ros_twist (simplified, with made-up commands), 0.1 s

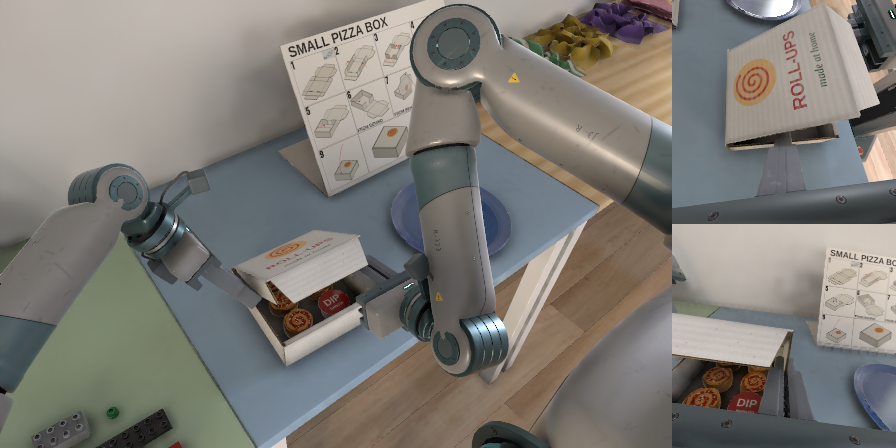R 493 28 824, 95 2 -32, 2 -100 0, 3. L 519 191 806, -25 -49 -84, -95 -3 30, 0. Base. Camera 71 332 1421, 59 -39 -71, -54 -84 1

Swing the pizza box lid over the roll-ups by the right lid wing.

right_twist: {linear: {x: 0.000, y: 0.000, z: 0.000}, angular: {x: 0.00, y: 0.00, z: 0.00}}
right_gripper: {position: 0.004}
left_twist: {linear: {x: 0.003, y: 0.021, z: 0.063}, angular: {x: 0.00, y: 0.00, z: 0.00}}
left_gripper: {position: 0.000}
cmd_vel: {linear: {x: 0.000, y: 0.000}, angular: {z: 0.00}}
